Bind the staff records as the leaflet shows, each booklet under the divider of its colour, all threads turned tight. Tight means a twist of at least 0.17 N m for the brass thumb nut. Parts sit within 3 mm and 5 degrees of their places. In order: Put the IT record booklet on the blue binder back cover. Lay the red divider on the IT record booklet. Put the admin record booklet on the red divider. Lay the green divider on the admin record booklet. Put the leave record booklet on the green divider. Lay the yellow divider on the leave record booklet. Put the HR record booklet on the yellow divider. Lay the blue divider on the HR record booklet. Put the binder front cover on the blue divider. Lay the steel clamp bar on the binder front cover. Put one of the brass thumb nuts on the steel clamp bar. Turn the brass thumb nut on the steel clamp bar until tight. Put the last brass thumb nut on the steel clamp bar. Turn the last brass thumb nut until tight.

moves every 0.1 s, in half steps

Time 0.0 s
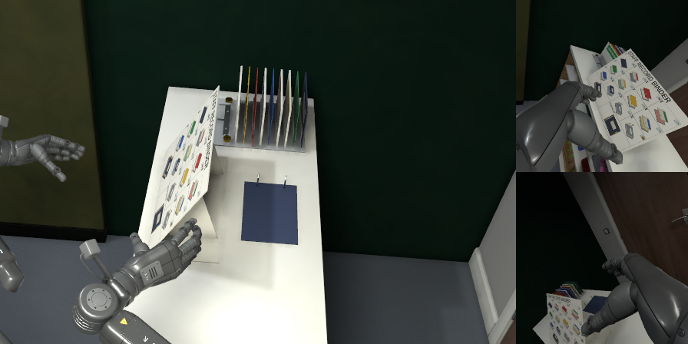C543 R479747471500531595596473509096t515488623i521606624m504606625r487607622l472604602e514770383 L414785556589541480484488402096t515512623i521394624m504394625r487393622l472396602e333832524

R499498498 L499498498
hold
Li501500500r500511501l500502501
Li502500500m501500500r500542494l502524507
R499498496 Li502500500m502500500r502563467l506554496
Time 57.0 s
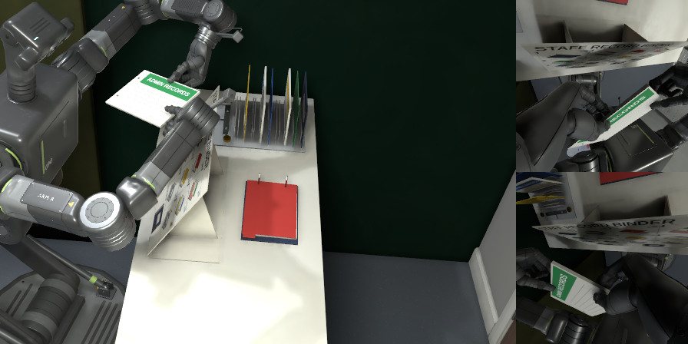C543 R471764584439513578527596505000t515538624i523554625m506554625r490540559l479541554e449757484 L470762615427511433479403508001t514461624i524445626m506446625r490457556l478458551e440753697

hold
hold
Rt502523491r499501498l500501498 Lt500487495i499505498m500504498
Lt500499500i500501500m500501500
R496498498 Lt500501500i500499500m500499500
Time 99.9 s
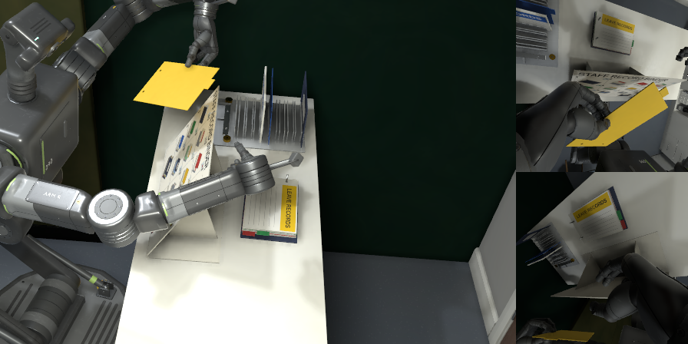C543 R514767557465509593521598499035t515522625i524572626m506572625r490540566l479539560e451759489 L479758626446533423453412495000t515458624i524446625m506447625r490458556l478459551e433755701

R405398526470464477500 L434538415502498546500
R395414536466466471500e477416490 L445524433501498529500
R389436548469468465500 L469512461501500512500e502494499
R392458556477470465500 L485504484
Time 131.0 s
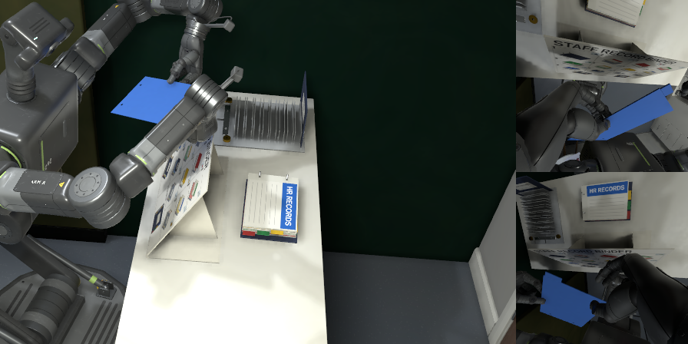C543 R483755572444539573548587490031t515524624i524568626m507571626r490540566l478539559e446743486 L470762615441524423470405494000t515460624i524449625m506447625r490457556l478458551e435754699

R493516520523488520500t500504500i500494500m500494500
R481518529516492515500t500504500i500494500m500494500
R471514534t500504500i500494500m500495500
R463512535t500504500i500494500m500494500
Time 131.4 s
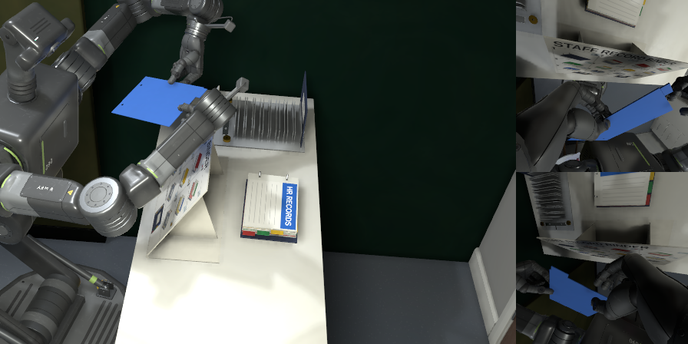C543 R481758576436525573539592502019t515529624i524562626m506564626r490540566l478539559e449750488 L470762615441524423470405494000t515459624i524449625m506447625r490457556l478458551e435754699

R468510531500500500500t500504500i500494500m500494500e500496503
R479508518t500504500i500493500m500494500e498496501
R490502507t500504500i500493499m500494499
Rt500504500m500494499
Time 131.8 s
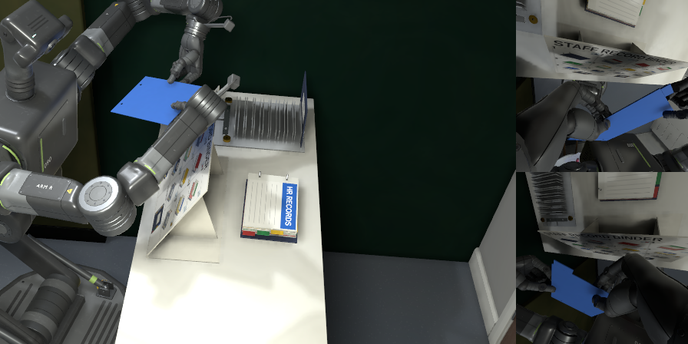C543 R476760582436525573539592502005t515534624i524553626m507556625r490540566l478539559e448749488 L470762615441524423470405494000t515459624i524449625m506447625r490457556l478458551e435753700

Rt500504500m500495500
Rt500505500i499500500
Rt500503499i499499499m500500499
Rt501509497i498495498m499497498r500500498l501501499
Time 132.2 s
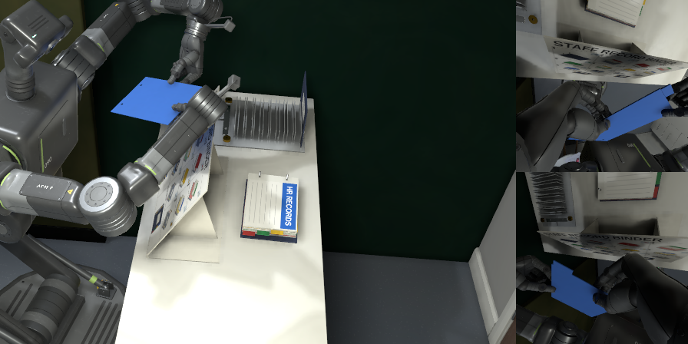C543 R476760582436525573539592502000t515537625i524552625m507552625r490540566l478539559e449749488 L470762615441524423470405494000t515459624i524449625m506447625r490457556l478458551e435753700

Rt501515494i498491497m499493496r500500497l501501497
Rt502516494i497490497m499492496
Rt502516494i497490496m499492496r500500497l501500498
Rr500500497l501500498
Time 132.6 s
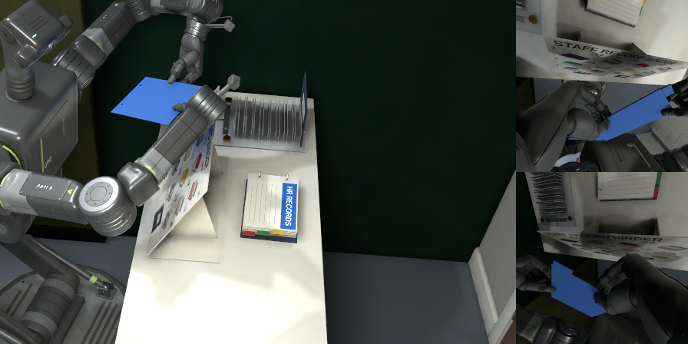C543 R476760582436525573539592502000t515539624i523551626m506551624r490540563l479540557e449749488 L470762615441524423470405494000t515459624i524449625m506447625r490457556l478458551e435753700

Rl500500498
Rr500500497l500500498
hold
Rt501517493r500501497l500501498
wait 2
Rt501516494r500501498l500501498 Lt502490497i498505498m500504498
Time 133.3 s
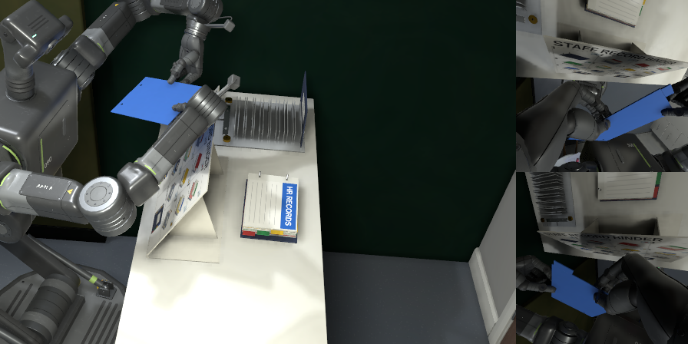C543 R476760582436525573539592502000t515539624i523551625m505551624r490541558l478541553e449749488 L470762615441524423470405494000t515459624i524449625m506447625r490457556l478458551e435753700

Lt499500500i500501500m500501500
Lt500501500i500499500m500499500
Rr500502499 Lt500501500i500498500m500498500
Lt501501500i500498500m500498500
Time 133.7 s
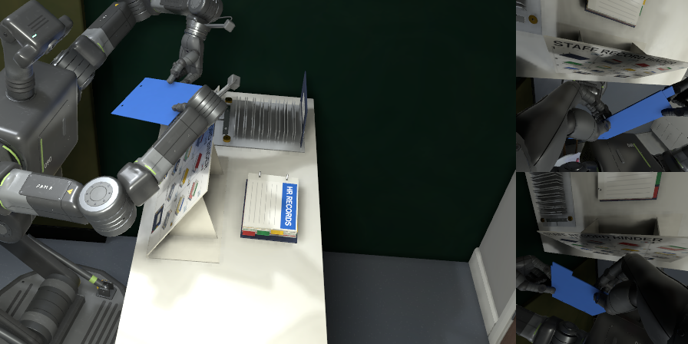C543 R476760582436525573539592502000t514538624i523550625m505551624r490542556l478542551e449749488 L470762615441524423470405494001t514462625i524447625m506445625r490457556l478458551e435753700

Lt500502500i500497500m500497500
R496498498 Lt500503500i500497500
Lt500501500
hold
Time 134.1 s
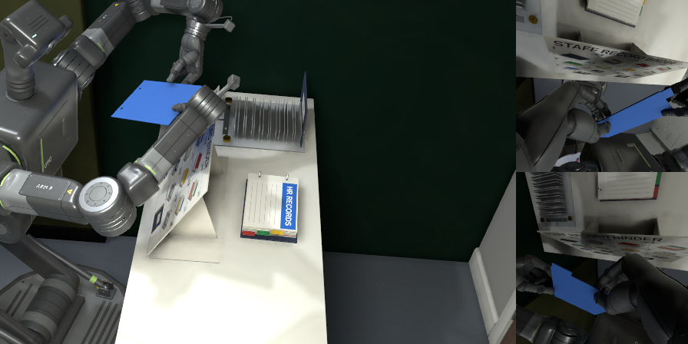C543 R476760582436525573539592502000t514538624i523550625m505551624r490543556l478542551e448749488 L470762615441524423470405494006t515464625i524444625m506442625r490457556l478458551e435753700

Lt500501500i500498500r500501502l500501501
L507496510499500498500i500498500m500499500r500502506l501502505
L527492533498500494500r500501505l501501504
R502490486502504499500 L554490559497500482500r500503504l501502504
R507474465505510494500 L580494578494504465500r500502504l501501504
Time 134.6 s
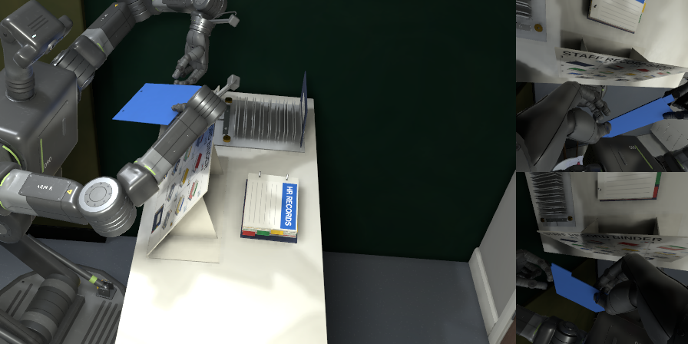C543 R476760582436525573539592502000t514538624i523550625m505551624r490543556l478542551e448749487 L474761619442524422467406495009t515465625i524442625m506441625r490459561l478460555e435754700

R524460442510522487500m500494497 L601500582493506450500l500500504
R546454428516536481500 L610504578494510442500
R571460425520548477500 L616510573500514440500r500499501
R584470432523554478500 L620514571507520445500r500499501
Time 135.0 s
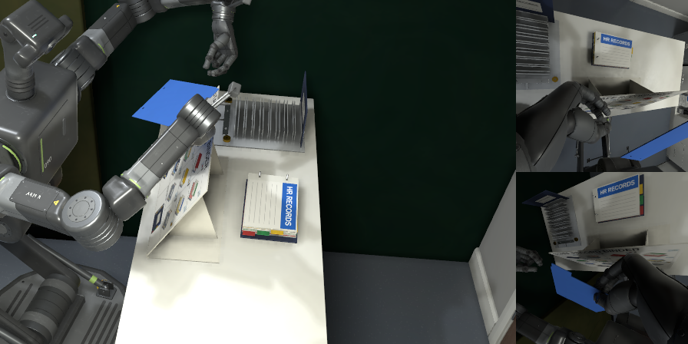C543 R486752570457524587549587501000t514538624i523550625m505551624r490543556l478542551e442749475 L496763636449541425435424502009t515465625i524442625m506441625r490461565l478461559e436754699

R593488444528554484500e468520447 L623516568517526452500r500499501
R598502454530554493500e480528463 L623516565530530463500e579448436
R601524462531552502500e490538477 L623520565540528470500e588440417
R603542474532550513500e501546492 L619520563549526471500
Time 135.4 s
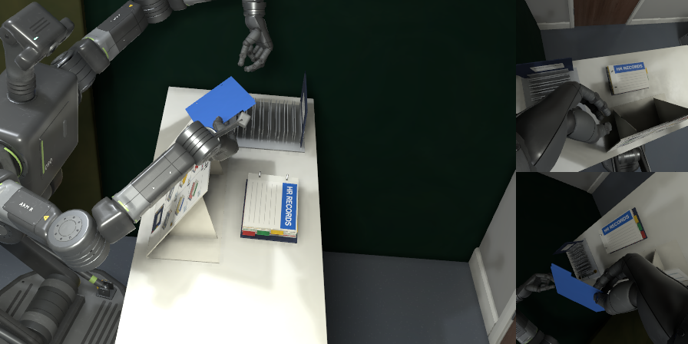C543 R506752561491508599554584498000t514538624i523550625m505551624r490543556l478542551e438754467 L521767651450565443419442505009t515465625i524442625m506441625r490460566l478460559e450745688

R597572483531546522500e515550506 L615528564553522468500
R587596493525538531500e522554519 L612532564554518462500
R570612498516528535500e526552528 L608538564549514456500
R557624500509522538500e525548534 L606546566546514451500
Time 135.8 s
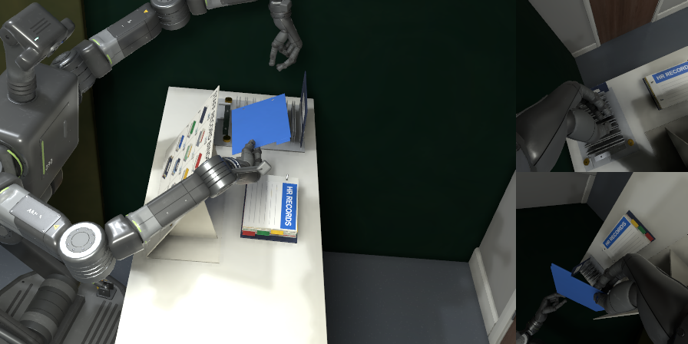C543 R525768559517492598538593500000t514538624i523550625m505551624r490543556l478542551e441764470 L543775664463589474408461499009t515465625i524442625m506441625r490460566l478460559e463741673

R543628501502516536500t500517493e523546535 L598556562541512452500
R531632502498510534500e524544539 L587562553537510455500
R522626503494506529500 L569570543529508461500
R516616505495504524500 L555578534523506468500
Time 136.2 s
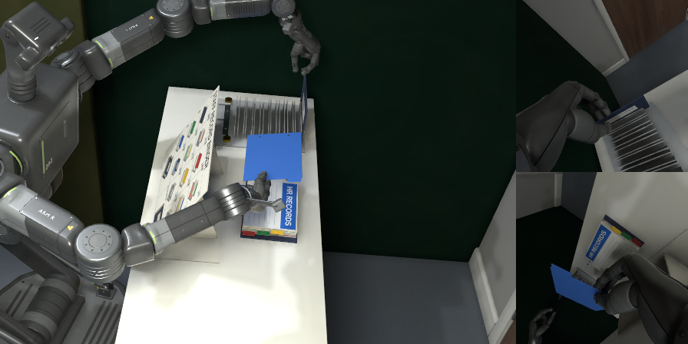C543 R533794559526498596516599498000t514538624i523550625m505551625r490543556l478542551e446773477 L561787677488599499401488500009t515465625i524442625m506441625r490460566l478460559e466747673

R510604507495502516500 L538580521515504476500
R507598510495502514500 L521576512509504486500
R504588512496500508500 L510554503504502492500
R501578514498500507500 L502528499
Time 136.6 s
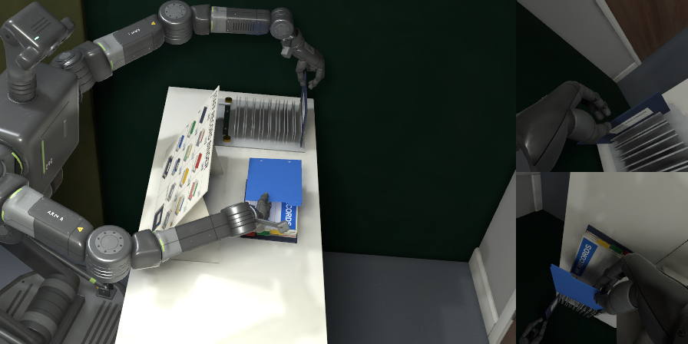C543 R535814561527504596506600495000t514538624i523550625m505551625r490543556l478542551e448782484 L568802680499600506400499502009t515465625i524442625m506441625r490460566l478460559e465754675

R499554508e507522522 L499504498500500497500
R498524504
hold
hold
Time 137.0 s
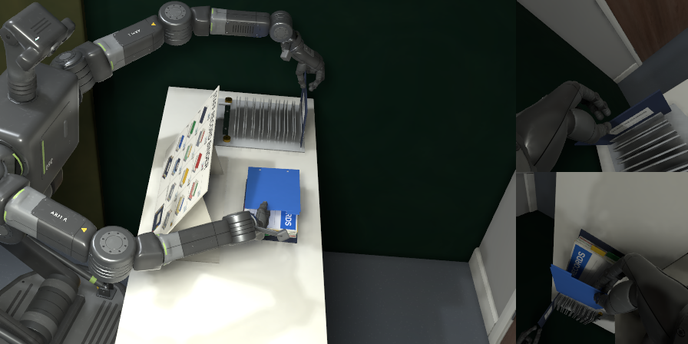C543 R535821563527504596504600494000t514538624i523550625m505551625r490543556l478542551e449784486 L568803681500600506400500502009t515465625i524442625m506441625r490460566l478460559e465754676

hold
hold
hold
R497506502502502503500 L495510496
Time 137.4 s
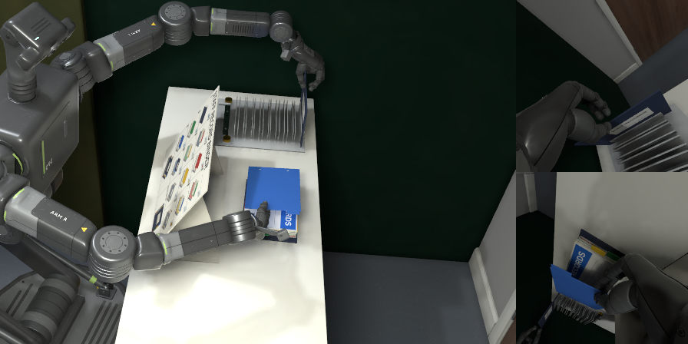C543 R536821563527505596504600494000t514538624i523550625m505551625r490543556l478542551e449784486 L568803681500600506400500502009t515465625i524442625m506441625r490460566l478460559e465754676

R496516505506504508500 L494522495
R496522505506504508500 L495528496
R497520502504502505500 L496520498e502506499
R497514500 L496510498502500499500e503500498
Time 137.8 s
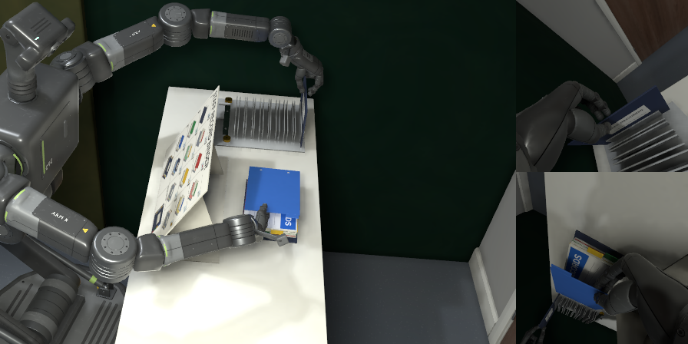C543 R535825564529503596500600497000t514538624i523550625m505551625r490543556l478542551e449787488 L568808680500600506400500502009t515465625i524442625m506441625r490460566l478460559e465756677

R499508498
R499502498
R499502498
hold
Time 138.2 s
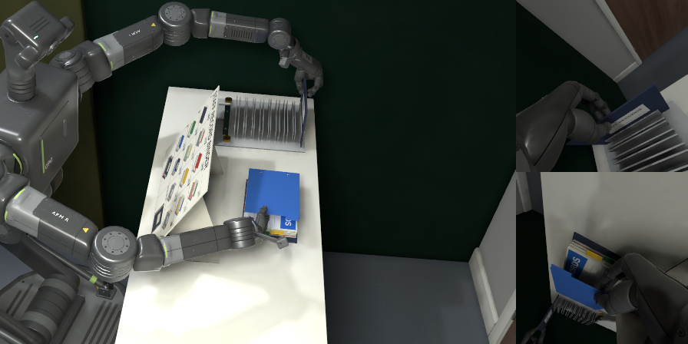C543 R536827564529503596500600497000t514538624i523550625m505551625r490543556l478542551e449788489 L567809680500600507400500502009t515465625i524442625m506441625r490460566l478460559e465756677

R496500495
R493500498
R492500499 L498496497
hold
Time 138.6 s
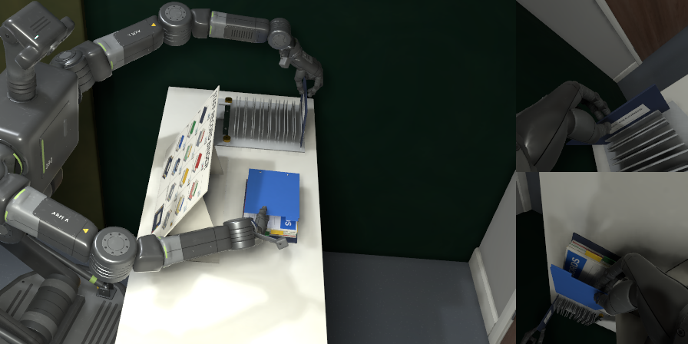C543 R535827564529503596500600497000t514538624i523550625m505551625r490543556l478542551e448788488 L568809680500600507400500502009t515465625i524442625m506441625r490460566l478460559e465756677

R497498502
R501500502
hold
R500500497
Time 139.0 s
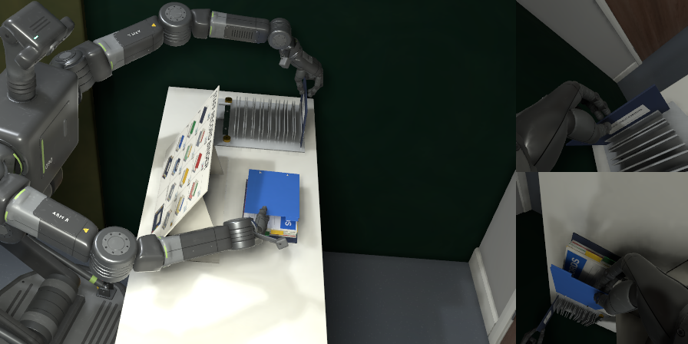C543 R536828564529503596500600497000t514538624i523550625m505551625r490543556l478542551e449788489 L568809680500600507400500502009t515465625i524442625m506441625r490460566l478460559e465756677

R496500495
R496502495
hold
hold
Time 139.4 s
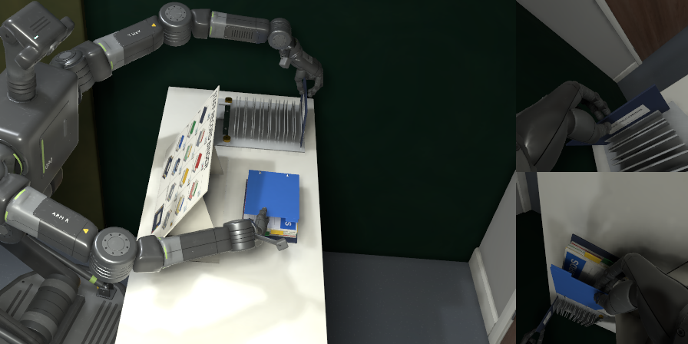C543 R536828564529503596500600497000t514538624i523550625m505551625r490543556l478542551e449789489 L568809680500600507400500502009t515465625i524442625m506441625r490460566l478460559e465756677

Rt501516494i498490496m501495498
hold
hold
hold
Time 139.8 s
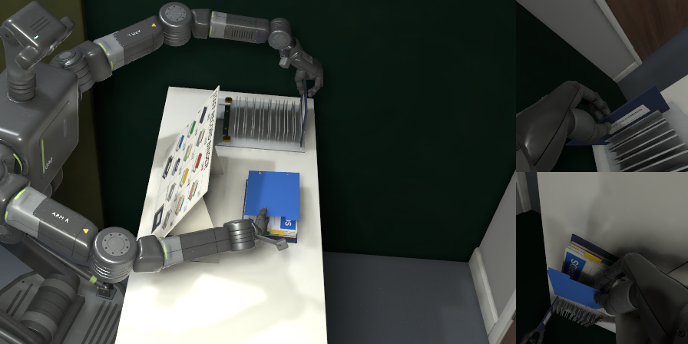C543 R535828564529503596500600497000t514538624i523549625m507551625r490543556l478542551e449789489 L568809680500600507400500502009t515465625i524442625m506441625r490460566l478460559e465756677

Ri498492497m499494497 L496496498
hold
hold
R496494498496502511500t501518493i497492496m499493496 Lt500494500i500505500m500505500
R496494498487504520500
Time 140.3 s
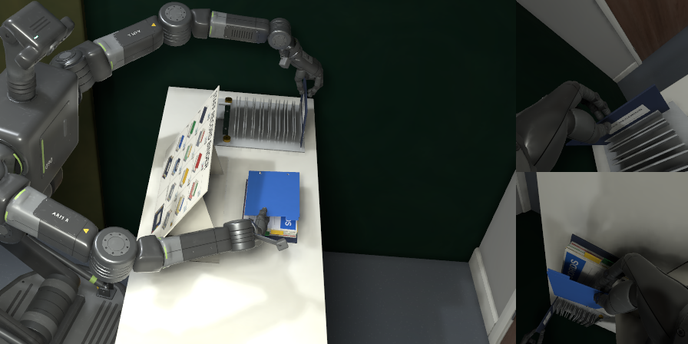C543 R535828564529505596498600496000t514538624i524549625m507551625r490543556l478542551e449788489 L568809680500600507400500502007t515464625i524443626m506442625r490460566l478460559e465756677

R497494500478504521500 L496494498t500494500i500506500m500505500
R496500498474502515500 Lt500498500
R497500500472500509500 Lt501491497i499504498m500503498r500500499
R497500500473500507500 Lt502483493i498507496m499506496r500500497l501500498
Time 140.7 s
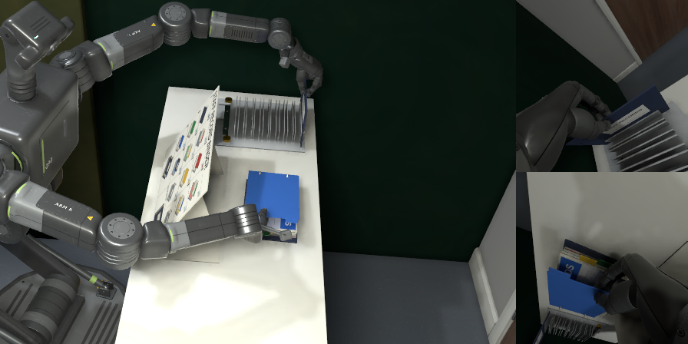C543 R535829564529523593486597480000t514538624i523549625m507551625r490543556l478542551e452781494 L568808680500600507400500502000t515461625i524446626m507446626r490460566l478460559e465755677

R498500501479502506500 Lt503478490i497509495m499508495
R497502500485502504500 L496492498t502480492i497510496r500500497l501500497
L496478498m499509496r500500497
R496498498 L496460498l501500498
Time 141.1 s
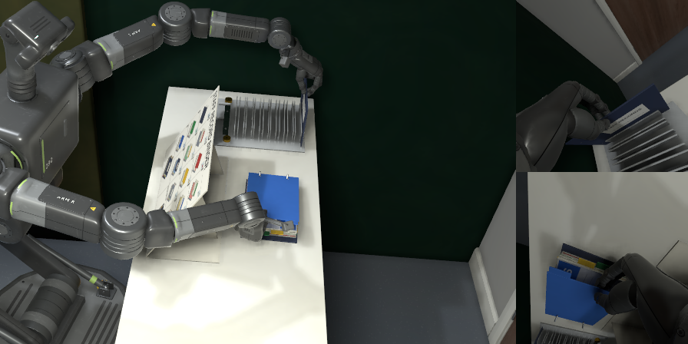C543 R536830564529534589484594470000t514539624i523550625m507552625r490543556l478542551e453777497 L568808680500600507400500502000t514459624i524446625m506446625r490460562l479460556e465755677

L496444498r500500497l500500498
L496434498
L495440496r500499497l500500498
Rt503517493i498490496m499492496 L496448495
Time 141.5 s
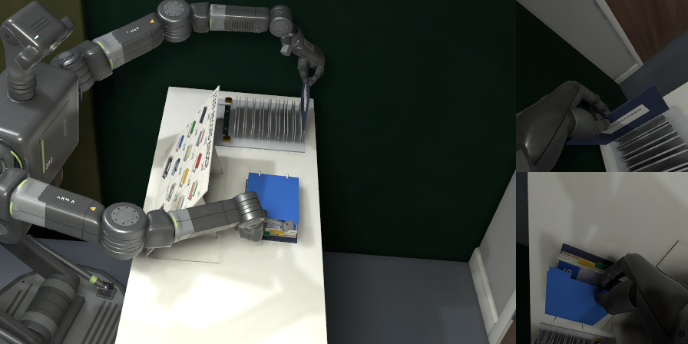C543 R535830564529534589484594470000t514539624i523550625m507552625r490543556l478542551e453777497 L567797680501600507400501502000t514459624i524446625m506446625r490460559l479460554e465751676

L496470498r500499498l500499498
hold
hold
Lr499499499l500499499
